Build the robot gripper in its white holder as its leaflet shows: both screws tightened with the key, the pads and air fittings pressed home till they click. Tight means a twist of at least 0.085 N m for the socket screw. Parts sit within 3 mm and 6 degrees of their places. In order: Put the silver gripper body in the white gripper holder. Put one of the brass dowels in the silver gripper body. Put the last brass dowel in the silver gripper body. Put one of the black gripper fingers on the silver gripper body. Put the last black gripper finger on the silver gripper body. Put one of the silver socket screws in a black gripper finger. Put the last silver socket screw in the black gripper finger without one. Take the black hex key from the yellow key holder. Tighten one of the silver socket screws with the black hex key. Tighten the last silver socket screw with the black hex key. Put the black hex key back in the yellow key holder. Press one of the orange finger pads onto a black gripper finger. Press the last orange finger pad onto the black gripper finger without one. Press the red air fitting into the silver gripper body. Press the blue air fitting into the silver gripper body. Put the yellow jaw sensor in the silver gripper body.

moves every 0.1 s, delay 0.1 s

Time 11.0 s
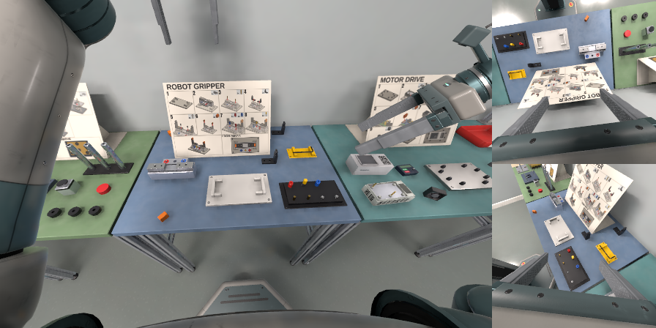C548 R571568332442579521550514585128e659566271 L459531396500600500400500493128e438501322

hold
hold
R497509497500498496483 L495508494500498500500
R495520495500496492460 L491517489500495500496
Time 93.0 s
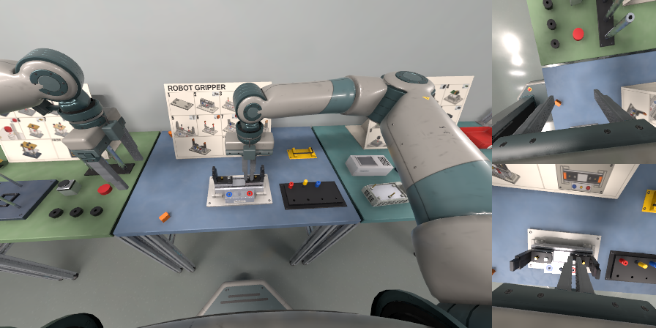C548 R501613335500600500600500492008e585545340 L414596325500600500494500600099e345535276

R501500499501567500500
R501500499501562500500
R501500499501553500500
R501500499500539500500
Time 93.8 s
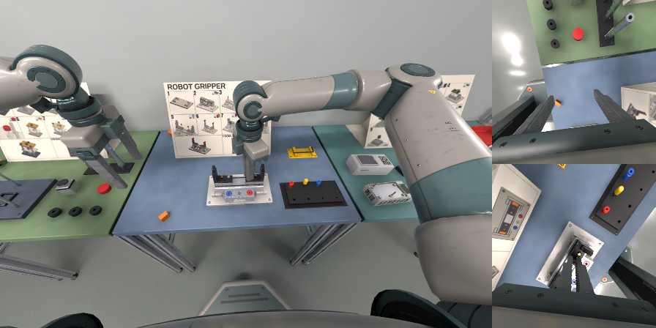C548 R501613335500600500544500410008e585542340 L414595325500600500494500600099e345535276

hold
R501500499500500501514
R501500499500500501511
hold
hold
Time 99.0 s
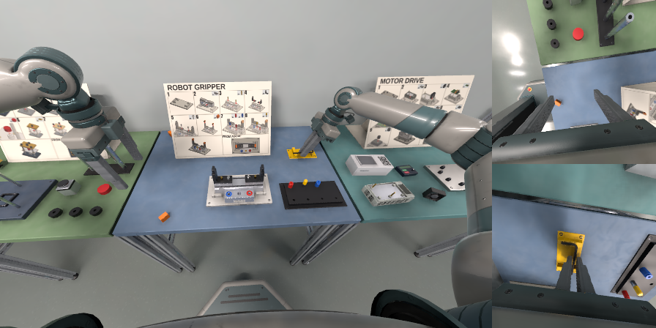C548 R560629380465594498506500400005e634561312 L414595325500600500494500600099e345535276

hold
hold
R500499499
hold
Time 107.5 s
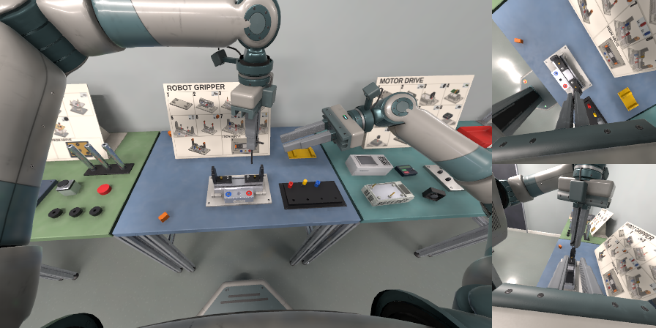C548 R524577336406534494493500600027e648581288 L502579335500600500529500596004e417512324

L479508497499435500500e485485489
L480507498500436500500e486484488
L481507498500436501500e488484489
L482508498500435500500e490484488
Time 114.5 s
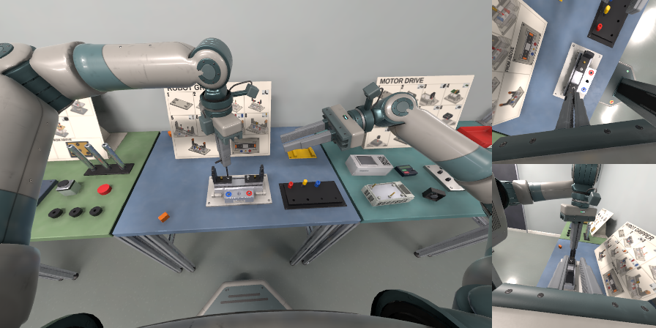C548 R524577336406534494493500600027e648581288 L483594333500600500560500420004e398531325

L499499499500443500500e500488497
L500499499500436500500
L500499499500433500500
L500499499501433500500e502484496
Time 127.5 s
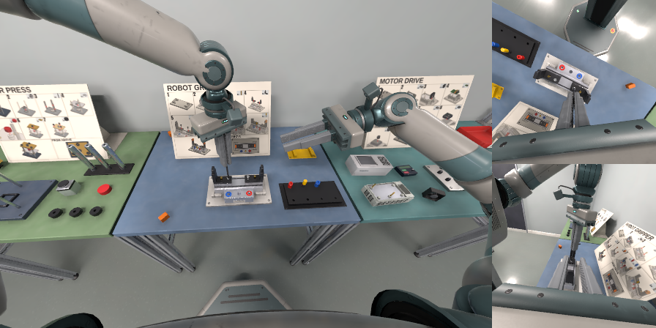C548 R524577336406534494493500600027e648581288 L483595334500600500419500442004e409491310

L499500499500533500500
L499500499500531500500e495513507
L499501499500518500500
L499502499500503500500
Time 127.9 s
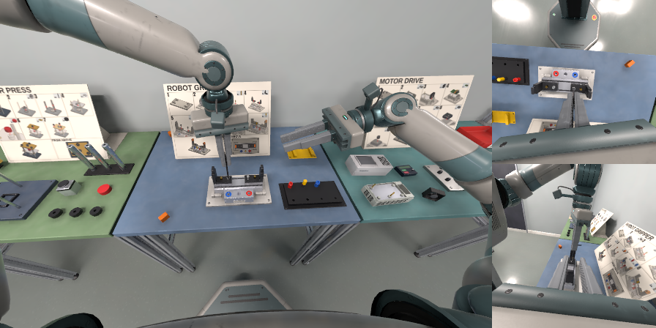C548 R524577336406534494493500600027e648581288 L483595334500600500403500477004e407496313

L499503499500495500500
hold
hold
hold
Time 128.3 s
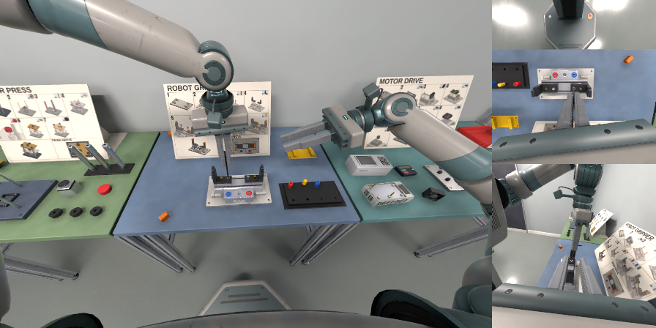C548 R524577336406534494493500600027e648581289 L483595334500600500402500479004e407496313

L499499499
L499497498
L499496498
hold
hold
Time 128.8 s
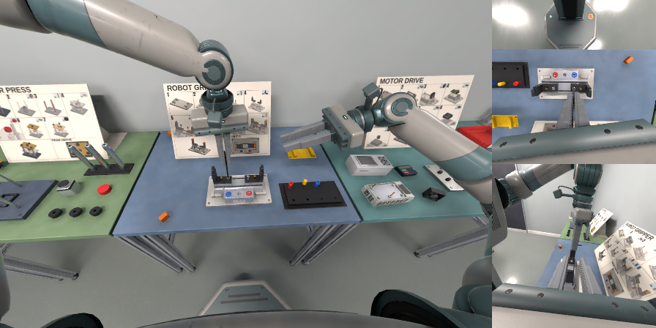C548 R524577336406534494493500600027e648581288 L483595334500600499402500479004e407495312

hold
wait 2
L499500498
L500501498
L500503498
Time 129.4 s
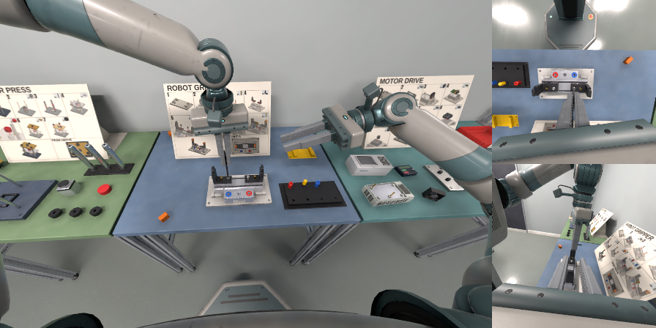C548 R524577336406534494493500600027e648581288 L483594334500600499402500478004e407495312

L499504499
L499504499
hold
hold
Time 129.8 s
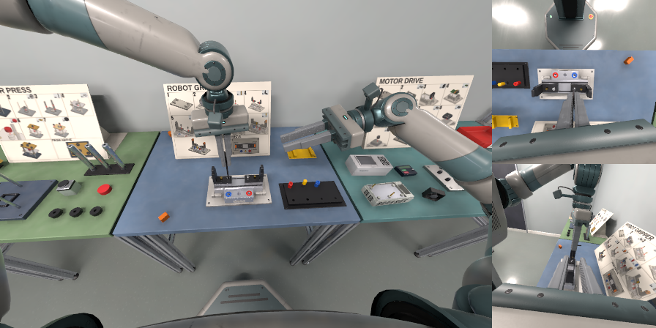C548 R524577336406534494493500600027e648581288 L483595334500600499402500478004e407496313

hold
L499499499
L499497499
L499496499
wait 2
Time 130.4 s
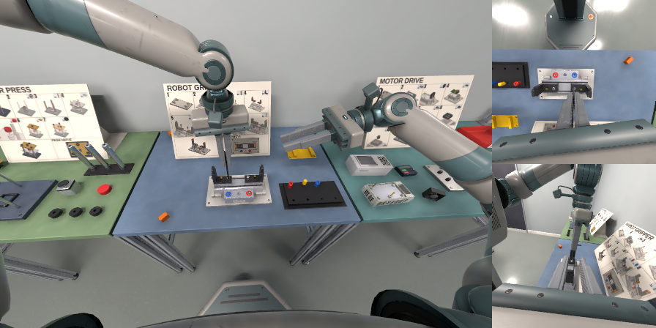C548 R524577336406534494493500600027e648581288 L483595334500600499402500478004e407495312

hold
hold
L498500500
L498500501
L498501501
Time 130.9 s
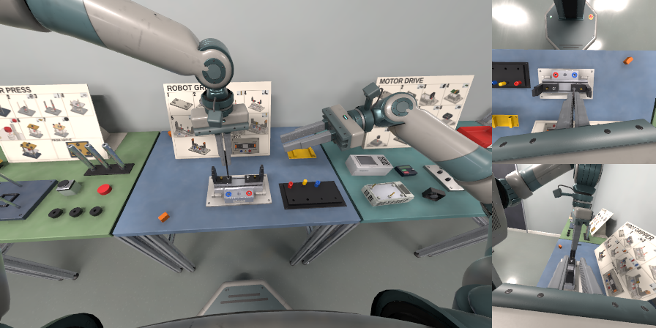C548 R524577336406534494493500600027e648581288 L483594334500600499402500478004e407495312

L499502500
L499503499
L499504499
hold
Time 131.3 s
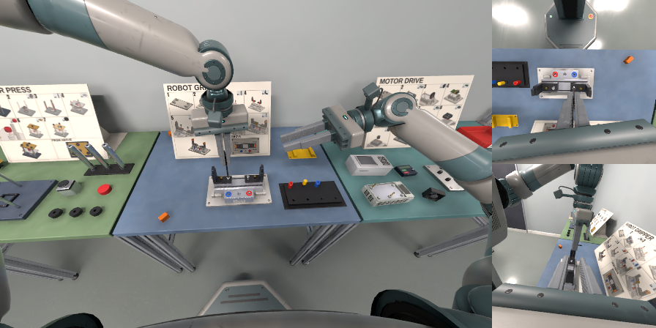C548 R524577336406534494493500600027e648581288 L483595334500600499402500478004e407496313

L499502498
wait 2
L499501498
L499500498500502500500
L499500498500511500500
L499500498500522500500e498508504
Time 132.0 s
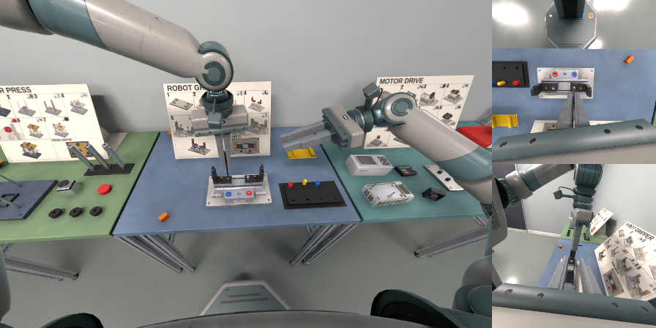C548 R524577336406534494493500600027e648581288 L483595335500600500402500479004e407496313

L499500498499529500500
L500500498499532500500
L500500499499533500500
L499500499500533500500e497513507
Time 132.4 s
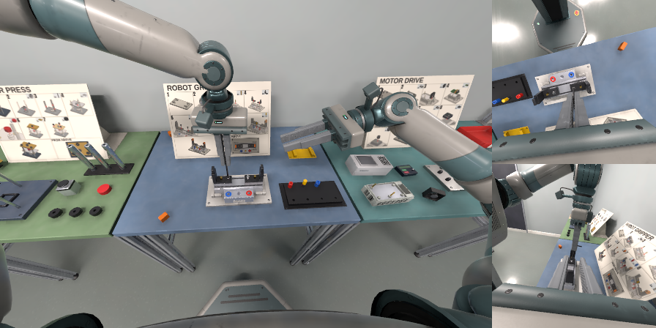C548 R524577336406534494493500600027e648581288 L483595334500600500400500507004e405498314

L499500498500533500500
L499500498500533500500
L499500498500533500500
L499500499499531500500
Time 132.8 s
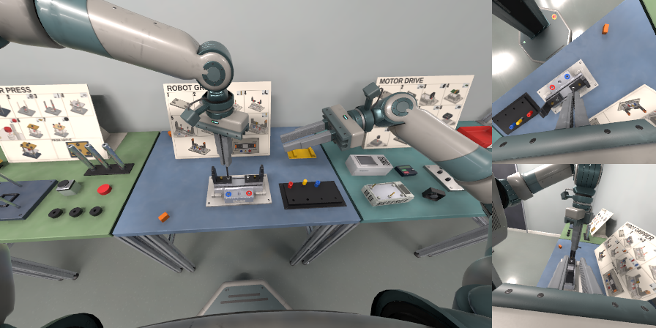C548 R524577336406534494493500600027e648581288 L483595334500600500411500545004e404502316

L499501499500518500500e500507504
L499503499500503500500
L499503499500495500500
hold
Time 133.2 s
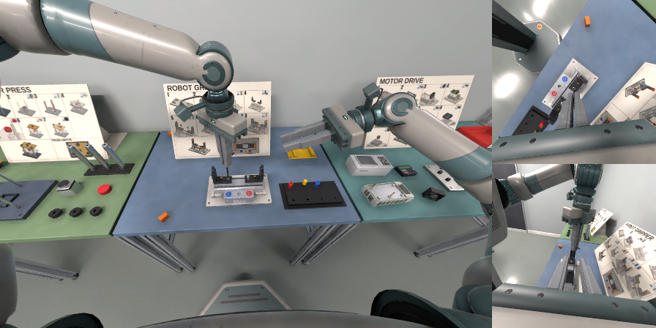C548 R524577336406534494493500600027e648581288 L483595334500600500425500566004e403505317

hold
hold
hold
L499499499
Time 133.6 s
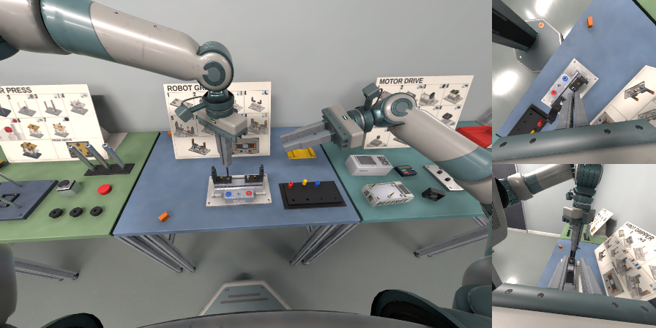C548 R524577336406534494493500600027e648581289 L483595334500600499422500563004e403505317

L499497498
L499496498
hold
L499497499
hold
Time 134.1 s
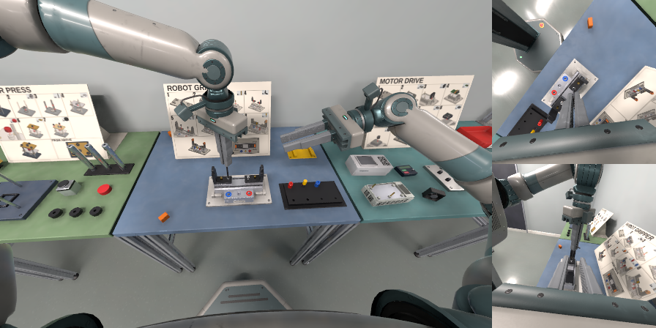C548 R524577336406534494493500600027e648581288 L483595334500600499422500563004e403504317

hold
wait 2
L498500498
L498501498
L498502498
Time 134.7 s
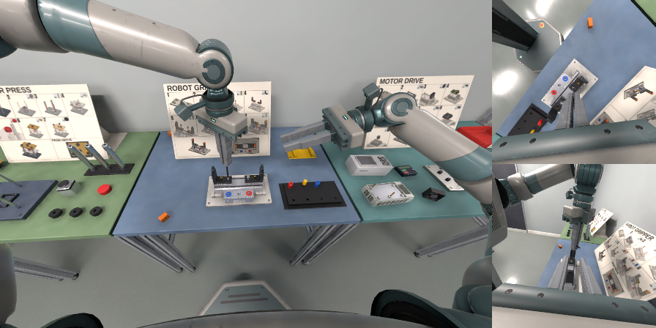C548 R524577336406534494493500600027e648581288 L483594334500600499422500562004e403504317

L499503499
L499503499
hold
hold
L499501499
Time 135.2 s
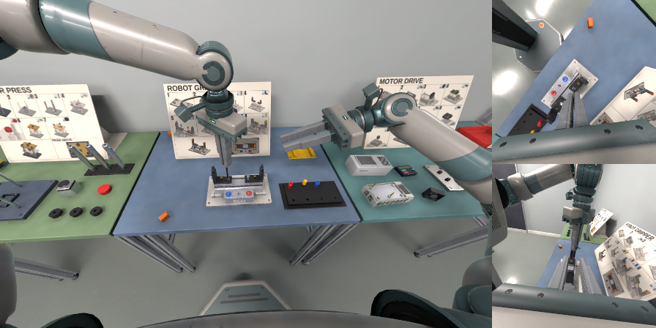C548 R524577336406534494493500600027e648581288 L483595334500600499422500562004e403505317

L499500499500498500500
L499500499500489500500
L499500499500479500500e504493497
L499500499500471500500
L499500499501468500500
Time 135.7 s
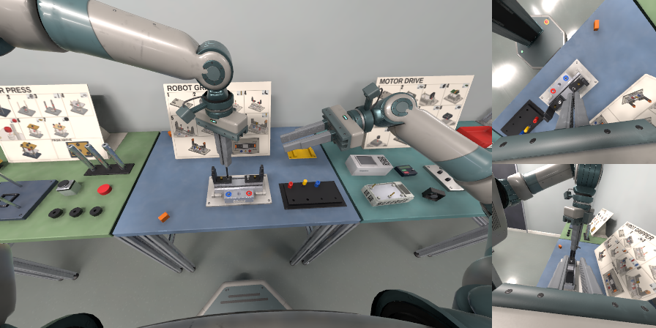C548 R524577336406534494493500600027e648581288 L483595334500600499414500550004e403504316

L499500499501467500500
L499500499500467500500
L499500499500466500500e506489496
L498500499500466500500
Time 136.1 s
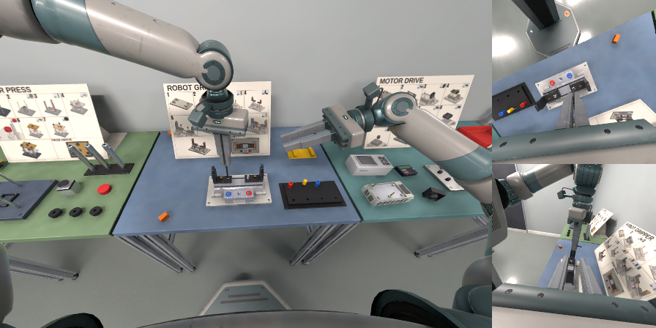C548 R524577336406534494493500600027e648581288 L483595334500600499401500514004e405500315

L498500499500467500500
L498500499500470500500
L499501499500483500500
L499502499500497500500
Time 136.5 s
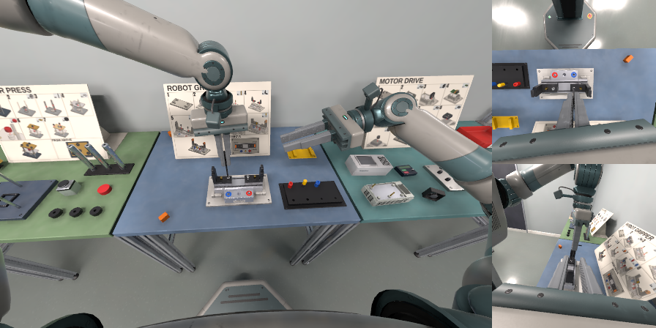C548 R524577336406534494493500600027e648581288 L483595334500600499403500477004e406496313

L499502499500504500500
L499502499500504500500
hold
hold
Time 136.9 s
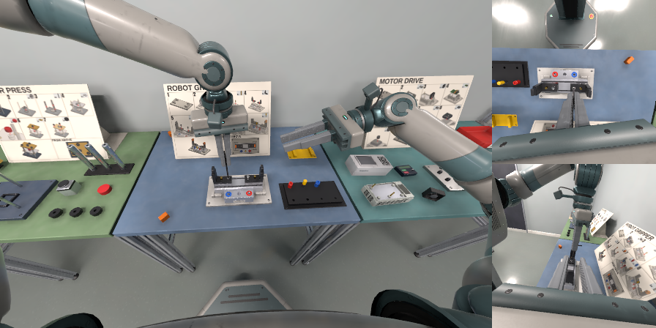C548 R524577336406534494493500600027e648581289 L483595334500600500402500478004e406496313

L499499499e503498499
L499497498e502497499
L499496498
hold
hold
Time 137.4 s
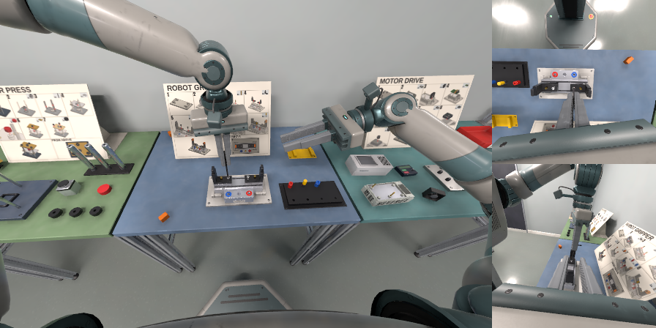C548 R524577336406534494493500600027e648581288 L483595334500600499402500478004e407495312

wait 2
L500499499
L501499499
L501500499
L500502499
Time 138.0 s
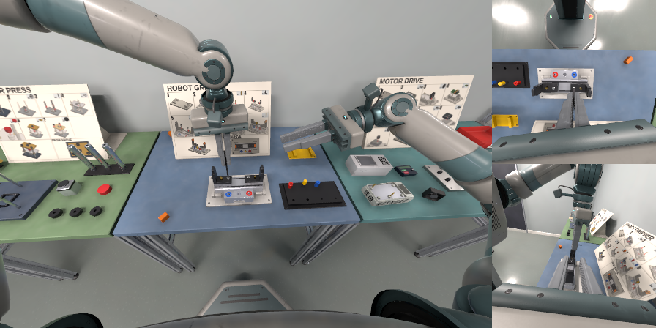C548 R524577336406534494493500600027e648581288 L483595334500600499402500478004e407495312

L500503499
L499504499
hold
hold
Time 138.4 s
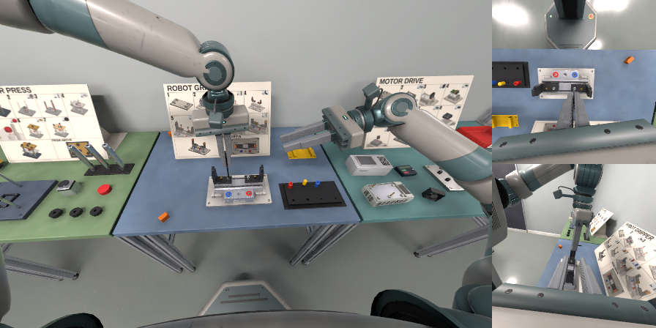C548 R524577336406534494493500600027e648581288 L483595334500600500402500478004e407496313

hold
L499499499
L499497499
L499496498
hold
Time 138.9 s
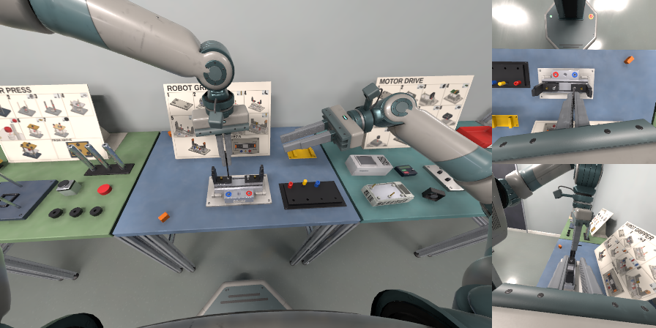C548 R524577336406534494493500600027e648581288 L483595334500600499402500478004e407496313

hold
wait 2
L499500498
L498500497
L498501497
